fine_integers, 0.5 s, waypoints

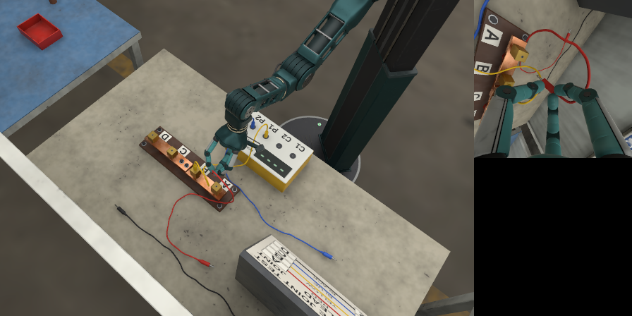R 595 408 211, 49 49 -72, 51 51 69, 13, tips 0 -25 152, 10 6 151, -8 4 149. Base. Camera 642 894 1228, -10 -45 -89, -99 15 4
59513,40826,21098,10272,24677,9945,1348,0,-2515,15223,966,558,15083,-763,440,14916,0,0,0

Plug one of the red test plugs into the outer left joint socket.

59482,40835,15710,11260,24663,9287,0,0,-2510,15257,-166,-96,14388,193,-134,14272,-1,0,-1
